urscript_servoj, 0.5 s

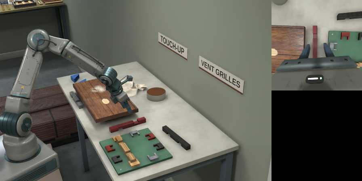R joints -25 33 -58 113 60 38 124, 568 -168 122, 39 -7 -92, -21 -98 -2, 48. Torso joints 500. Base. Camera -403 -1343 993, 59 67 -45, 73 -68 -5
servoj([-0.4424, 0.5694, -1.0193, 1.9775, 1.0447, 0.6689, 2.1581])
rq_move(144)
set_torso([0.500])
set_base([0.000, 0.000, 0.0000])

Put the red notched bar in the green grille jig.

servoj([-0.5094, 0.6159, -1.0610, 1.9495, 1.0223, 0.6729, 2.3295])
